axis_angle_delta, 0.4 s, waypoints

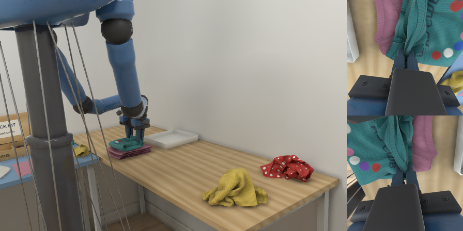R 504 80 883, 2 18 -98, 93 -37 -4, 10. L 550 191 884, -5 0 -100, -93 37 4, 9. Base. Camera -849 -1041 1368, 82 53 -20, 53 -84 -7

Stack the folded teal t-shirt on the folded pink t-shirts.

right position: 0.3 -0.1 -1.9; rotation: 0.32 0.95 -0.04 2.5; gripper: 0.7
left position: 0.2 -0.1 -2.0; rotation: 0.49 0.87 -0.02 2.6; gripper: 0.6
base: 0.0 0.0 0.0
